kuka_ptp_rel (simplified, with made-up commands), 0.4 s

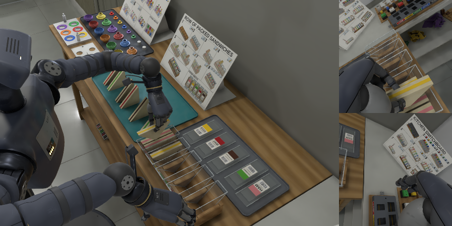R joints -15 131 24 121 96 -48 55, 493 -275 302, 0 0 -100, 100 0 0, 96, tips 15 -12 123, 21 106 124, 4 106 125, -13 107 122, -28 104 102. L joints 52 54 -41 118 90 -79 -3, 444 158 181, -15 -8 -99, -51 86 1, 6, tips 15 -32 124, 16 -62 125, 7 -45 62, -10 -43 56, -22 -42 51. Torso joints 700. Base. Camera 492 -704 1111, 1 71 -71, 100 -1 0

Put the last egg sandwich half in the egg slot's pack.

R: PTP_REL {A1 0.10, A2 0.10, A3 0.06, A4 0.13, A5 0.01, A6 -0.06, A7 0.17}
L: PTP_REL {A1 4.62, A2 -11.95, A3 -4.35, A4 -10.51, A5 -2.51, A6 -1.46, A7 1.97}
L: GRIP(0.0)
